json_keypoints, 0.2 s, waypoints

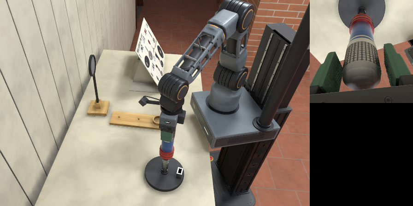R 399 246 1096, 0 1 -100, -46 -89 -1, 63. Base. Camera 596 815 1753, -18 -73 -66, -98 21 4
{"arm": {"points": [399.3, 245.0, 1216.0, 418.0, 282.8, 1096.3, 380.1, 209.1, 1095.7]}, "base": [0.0, 0.0, 0.000]}

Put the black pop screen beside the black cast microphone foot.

{"arm": {"points": [399.3, 244.6, 1246.0, 418.0, 282.8, 1126.4, 380.1, 209.1, 1125.6]}, "base": [0.1, 0.0, 0.000]}
